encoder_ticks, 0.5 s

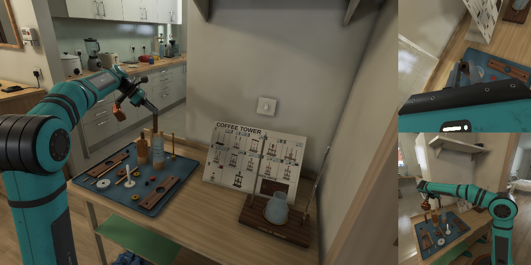R joints -2 5 87 -45 83 -94, 737 -131 312, 12 -70 -70, -98 -18 0, 21. Base. Camera -217 -338 676, 90 -1 -44, 1 -100 4
2022,2104,3041,1532,2990,980,21,0,0,2048

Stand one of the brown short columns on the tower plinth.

2146,2037,3063,1543,2931,860,12,0,0,2048
